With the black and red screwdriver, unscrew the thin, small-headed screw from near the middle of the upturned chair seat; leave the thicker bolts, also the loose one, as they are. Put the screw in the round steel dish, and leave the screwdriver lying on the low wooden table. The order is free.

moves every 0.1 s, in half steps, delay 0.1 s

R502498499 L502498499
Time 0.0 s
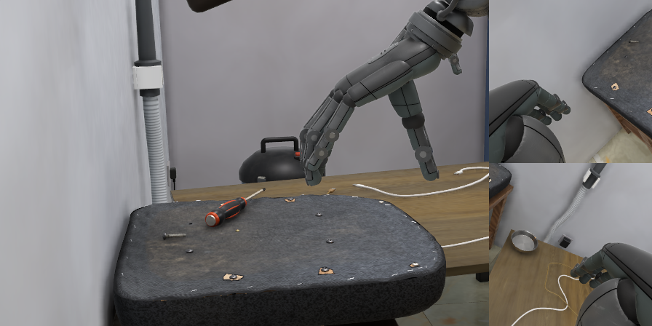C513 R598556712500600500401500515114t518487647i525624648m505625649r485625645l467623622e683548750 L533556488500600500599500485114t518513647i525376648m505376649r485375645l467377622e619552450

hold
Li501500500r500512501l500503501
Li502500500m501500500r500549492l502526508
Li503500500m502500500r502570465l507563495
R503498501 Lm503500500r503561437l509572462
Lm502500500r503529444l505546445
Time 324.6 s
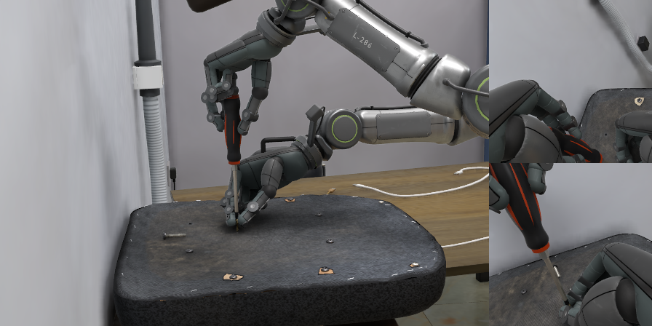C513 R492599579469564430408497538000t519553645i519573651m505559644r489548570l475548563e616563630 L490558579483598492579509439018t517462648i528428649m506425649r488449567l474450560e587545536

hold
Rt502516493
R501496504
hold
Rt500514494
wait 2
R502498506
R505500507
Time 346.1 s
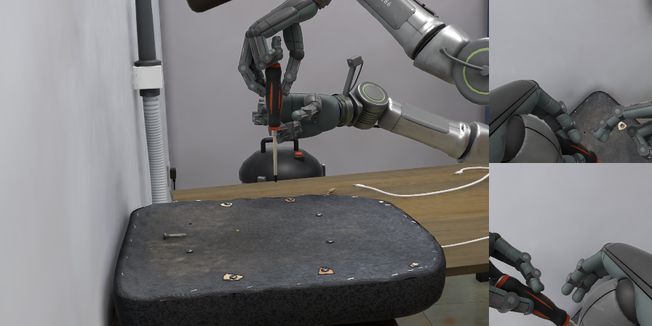C513 R511562611468500405405500532042t518526648i529586649m507585649r488548579l474547571e634590659 L508547606498600491600501493016t517461648i527433647m507424649r488449567l474450560e593539565

R497500471
hold
R501498493
hold
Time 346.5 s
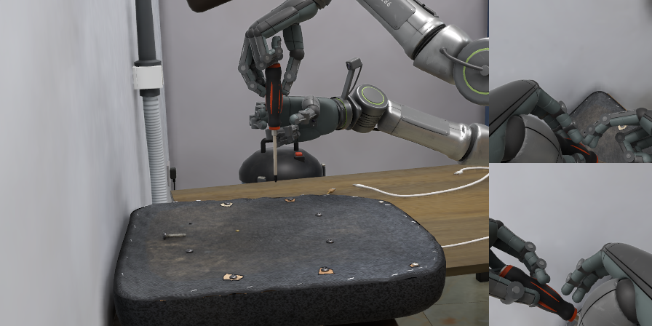C513 R510562607468500405405500532042t518526648i529586649m507585649r488548579l474547571e633589655 L508547606498600491600501493016t517461648i527433647m507424649r488449567l474450560e593539565

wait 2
Rt500503500i500496500m500496500
Rt500506500i500492500m500493500
Rt500510500i500489500m500490500
Rt500511500i500489500m500489500 Li500501500m499518492
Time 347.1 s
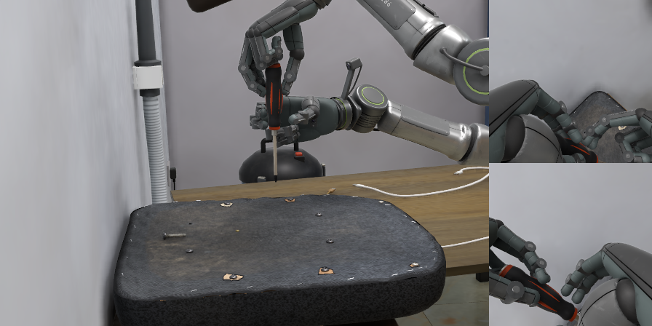C513 R510562606468500405405500532036t518528648i529582649m507582649r488548579l474547571e633589654 L508547606498600491600501493016t517461648i527433647m507424649r488449567l474450560e593539565

Rt500511500i500494500m500489500
Rt500509500i499500499m500494499
Rt500503500m500500499
Rt500499500i500497500m500497499
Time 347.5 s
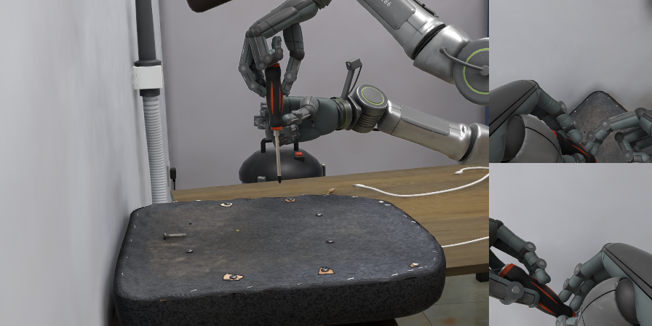C513 R510562606468500405405500532014t518541648i529574650m507571650r488548579l474547571e633589654 L508547606498600491600501493016t517461648i527432647m506424649r488449567l474450560e593539565

Rt500504498i500493499m500493498r500500499l501500499
Rt501505498m500493498r500501497l501500498
Rt501507498i499495499m500494498r500500497l501500497
Rt501508498i499495499m499494498r500500496l500500497
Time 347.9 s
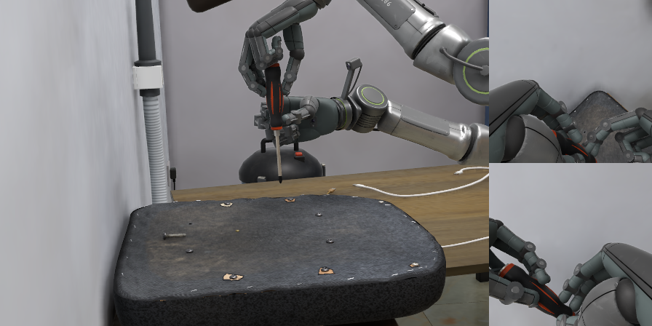C513 R510562606468500405405500532012t518541648i529572649m508571650r488548578l475547570e633589654 L508547606498600491600501493016t517461648i527432647m506424649r488449567l474450560e593539565

Rt501509497m499493497r500500497l500500497 L502496499501502502500
Rt501510497i499494498r500501497
Rt501511497m500492497r500501498l500501498
Rm500492496r500501498l500501498
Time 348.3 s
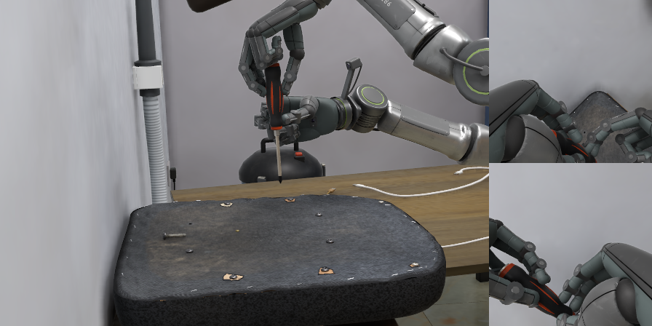C513 R510562606468500405405500532011t518542647i528571649m507571650r488548573l475547566e633589654 L508547606498600491600501492016t517461648i527432647m506424649r488449567l474450560e593539565

Rt500506498i499497499m500496498r500500499l500500499
Rt500499500i500500501m499500500r500499501l500499501
Ri500501500
Rt500499500m500501500
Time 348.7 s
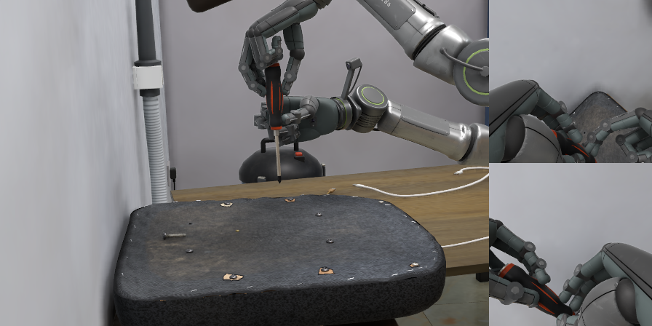C513 R510562606468500405405500532012t518542648i528572650m507571650r489548573l474547566e633589654 L508547606498600491600502492016t517461648i527432647m506424649r488449567l474450560e593539565

Rt500498500i500501499
Rm500502500
Rt500495500i500505500m500506500
Rt500493500i500507500m500509499r500500502l501500502
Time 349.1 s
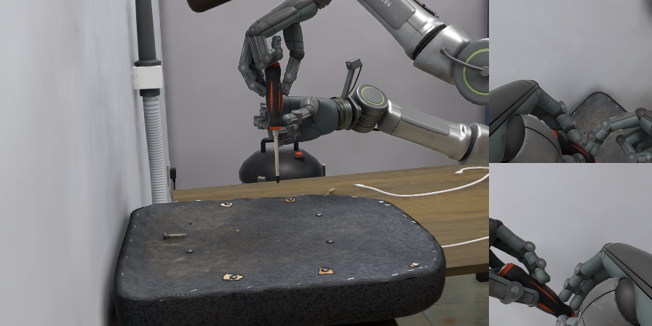C513 R510562606468500405405500532016t518540648i529574649m507573650r489548573l474547566e633589654 L508547606498600491600502492016t517461648i527432647m506424649r488449567l474450560e593539565

Rm500507499 L504498499
Ri500502499m500502499r500501504
Ri500499500m500499500r500500503l500500502
Rl500500502
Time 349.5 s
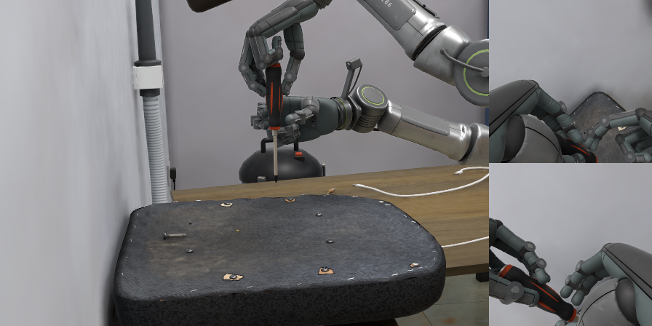C513 R510562606468500405405500532029t518534647i528580649m507580649r489548576l475547568e633589654 L508547606497600491600502492015t517461648i527432647m506424649r488449567l474450560e593540565

Rr500500502l500500502
Rm500499500
R500496494
R498496484
R496496480
hold
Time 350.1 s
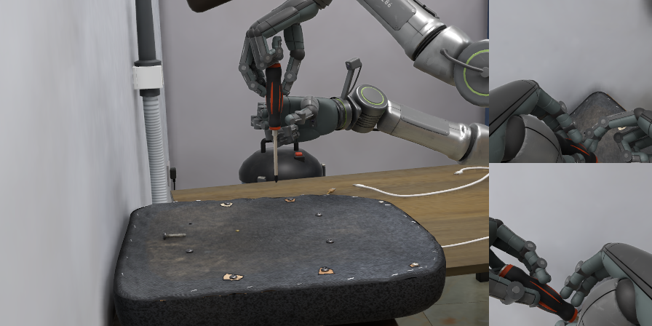C513 R509562606468500405405500532028t518533647i528579649m507579649r489548579l475547570e633589654 L508547606497600491600502492015t517461648i527432647m506424649r488449567l474450560e593540565

hold
hold
hold
Rt500502501i500496500m500496500
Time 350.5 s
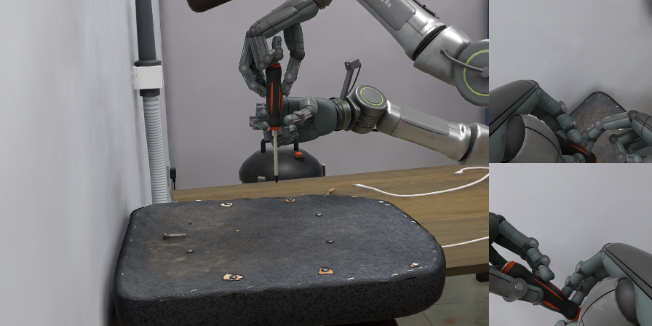C513 R509562604468500405405500532028t518533647i528579649m507579649r489548579l475547571e632588653 L508547606498600491600502492015t517461648i527432647m506424649r488449567l474450560e593540565

Rt500505501i500492500m500493500
Rt500508501i500492500
Rt500502499i499498499m500499499
Rt501508497i499496498m500497498r500500498l500500499
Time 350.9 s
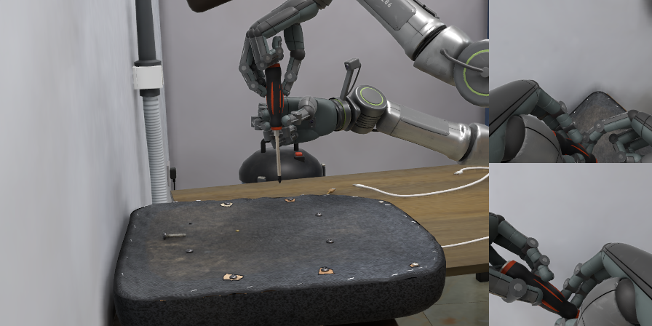C513 R509562604468500405405500532020t518537649i529575650m507574650r489548579l475547571e632588653 L508547606498600491600502492015t517461648i527432647m506424649r488449567l474450560e593540565

Rt502516494i498492497m500492496r500500496l501500497
Rt502521492i498488496m500489495
Rt502519493r500500496l501501497
Rt502520493i498487496m499488495r499500497l501501497
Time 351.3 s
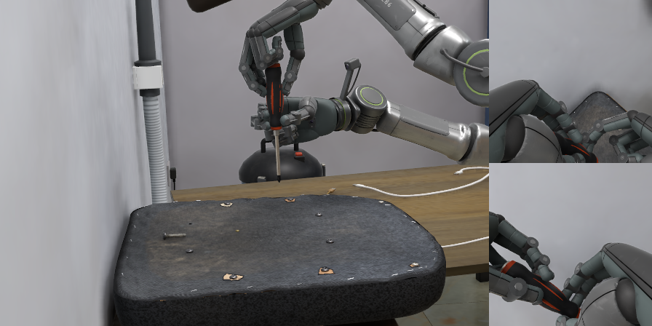C513 R509562604468500405405500532016t518540647i528574649m508574648r489548575l475547568e632588653 L508547606498600491600502492015t517461648i527432647m506424649r488449567l474450560e593540565

Rr499500497
Rm499489496r500500497l500500497
Rr500501497l500500497
hold
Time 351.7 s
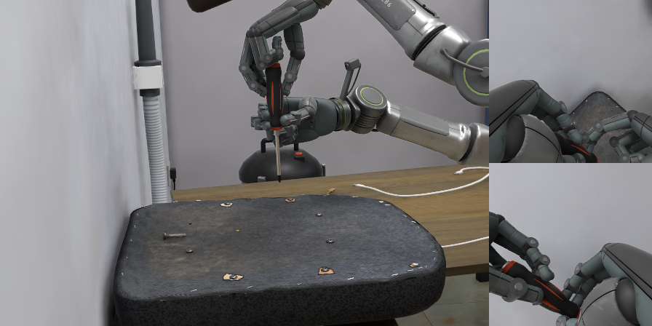C513 R509562604468500405405500532016t518540647i528573649m507573648r488548571l475548564e632588652 L508547606498600491600501492015t517461648i527432647m506424649r488449567l474450560e593540565

Rr500501497l500501497
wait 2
Rr499501498l500501499 Lt499491497m501509496
Lt499500500i500501500m500501500
Lt500501500i500499500m500499500
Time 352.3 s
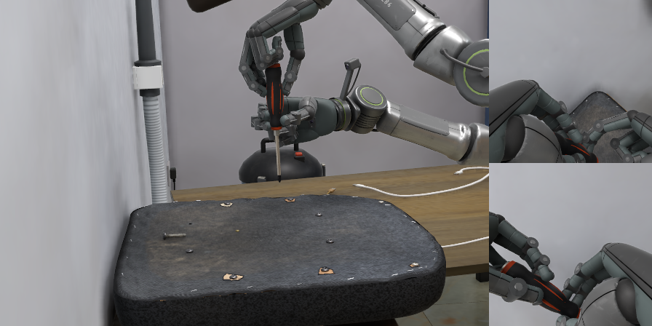C513 R509562604468500405405500532016t518540647i528573649m507573648r488549568l474549561e632588652 L508547606498600491600501492016t517462648i527432647m506424649r488449567l474450560e593540565

Ri499489496r500502499
L502498499t500500499i500498500m500499500
Lt499500500i500498500m500499500
Lt499504500i500494501m500495500r500500501
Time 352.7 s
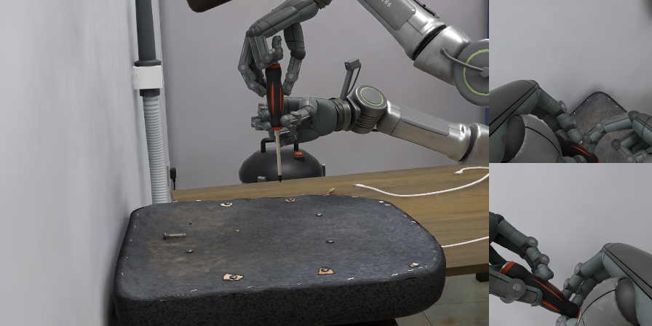C513 R509562604468500405405500532016t518539647i529573649m507573648r488551566l474550560e632588653 L508547606497600491600502492020t518464648i527431647m506422650r488449567l474450560e593540565

Lt500509500i501489501m500492499r500500504l500501502
Lt500514499i501485501m501490499r500503507l501503506
Lt501511500i501487501m501492500r500502504l500502504
Lt500505500i500491501m501496500r500504505l501502506
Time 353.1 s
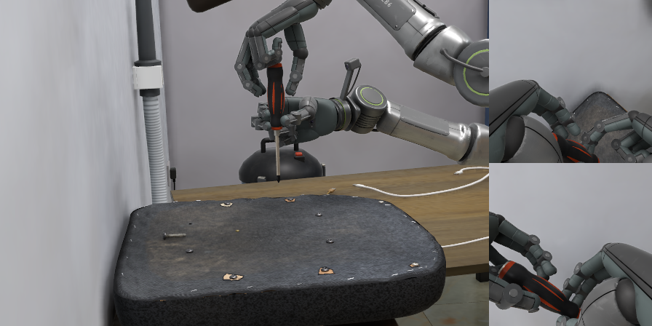C513 R509562604468500405405500532015t518539647i529573649m507573648r488551566l474550560e632588653 L508547606497600491600502492041t517475648i528418648m507413649r488451572l474452564e593540565

Lr500502504l501501505
Lt500499500l501501505
Lr500500502
L500498483r500499502
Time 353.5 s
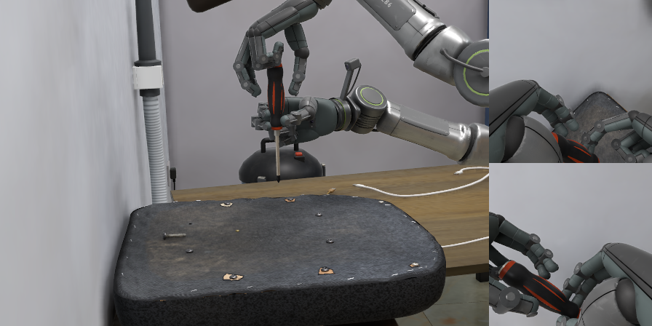C513 R509562604468500405405500532015t518540647i529573648m507573648r488551566l474550560e632588653 L508547606497600491600502492048t518477648i528412649m507411649r488453576l474454570e593540565

L497498456
R507498512 L501492422501500504500
R514498535 L512484396503504507500
R525498568504500499500 L528474381505506513500r500500501
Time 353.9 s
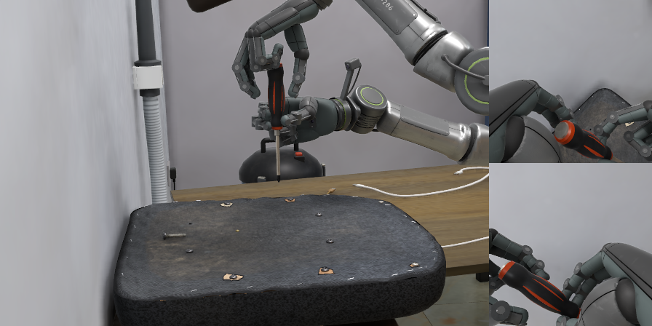C513 R509562605468500405405500532015t518540647i529573648m507573648r488551566l474550560e633589653 L508547598496600491600503492048t518477648i528412649m507411649r488452578l474454571e592542561

R536494595512500497500 L543468377509510516500
R544494614525500492500 L555462374509510518500
R548496619542500487500 L561458374510512520500
R548496614557500481500 L565456372508512520500
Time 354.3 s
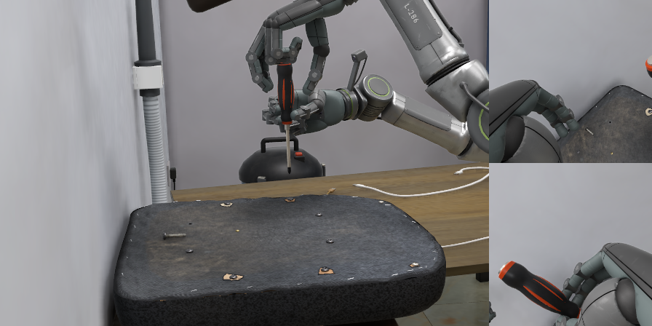C513 R515563622468510406405500533015t518540647i529573648m507573648r488551566l474550560e636591664 L514541577485599497598514487048t518477648i528412649m507411649r488452579l474454571e592554544

R544498603568500477500 L565456372508514520500
R541502596572498475500 L563458378508514520500
R537514593574498475500 L555464391509512516500
R538530595573498477500 L545470413507510512500
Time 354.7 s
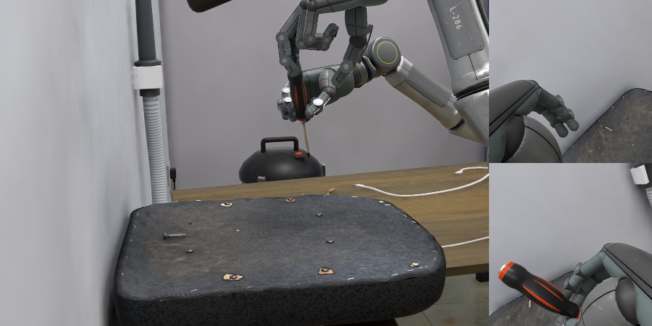C513 R523565640472549418406500533015t518540647i529573648m507573648r488551566l474550560e636587680 L524534555472596504594528480048t518477648i528412649m507411649r488452579l474454571e593561519

R540550598569498479500 L533478437506506509500
R540566598563498479500 L522484459504504505500
R539582596555498482500 L513490478501502504500
R537592591547496483500
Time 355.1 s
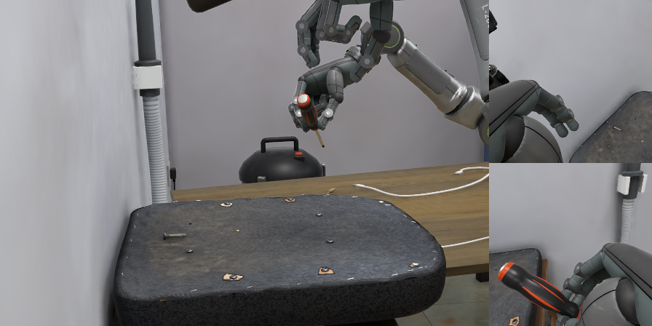C513 R530576659480580444405499532015t518540647i529573649m507573648r488551566l474550560e635582688 L529531545467594508591534478048t518477648i528412649m507411649r488452579l474454571e595561499

R535600587542496485500
R534604585538498487500
R534604583539498489500
R535604583537498490500
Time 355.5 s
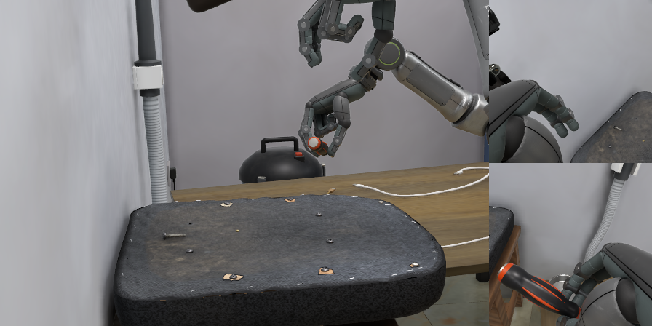C513 R536594675489593465405500531015t518540647i529573649m507572648r488551566l474550560e641586691 L529531544466594508591534478048t518477648i528412649m507411649r488452579l474454571e595561497

R533606582537498490500
R532610580535498490500
R530614574533498491500
R528618564529498491500
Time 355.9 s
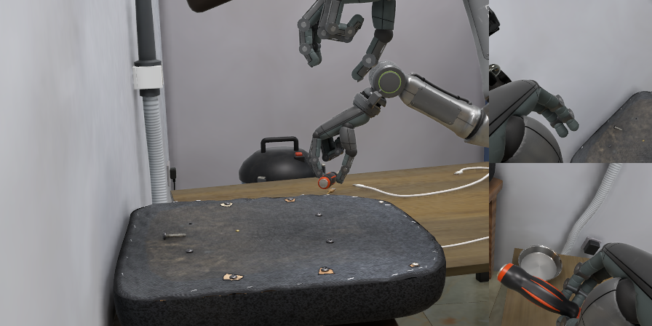C513 R542614690496599486404500529015t518540647i529573649m507572648r488551566l474550560e648592692 L529531544467594508591534478048t518477648i528412649m507411649r488452579l474454571e595561497

R522626549523498493500
R516628535516500496500
R509614518
R505594507
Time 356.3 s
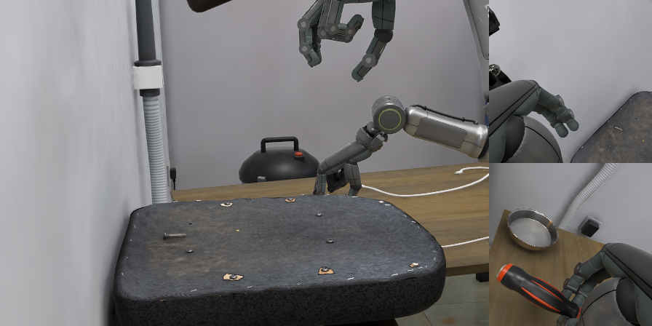C513 R546636700501600499404501528015t518540647i529573649m507572648r488551566l474550560e654597690 L529531544467594508591534478048t518477648i528412649m507411649r488452579l474454571e595561497

R500566500
R501544497501500502500
hold
R502506499
